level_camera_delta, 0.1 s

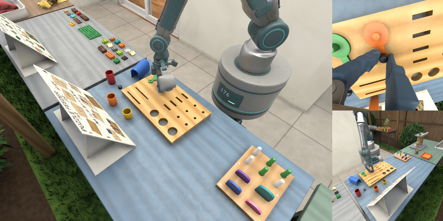R -17 679 683, 1 99 -14, 17 -14 -98, 21. Base. Camera 729, 1 78 63, 100 -1 0

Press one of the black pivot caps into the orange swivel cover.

R500499501500500500515 B500500500
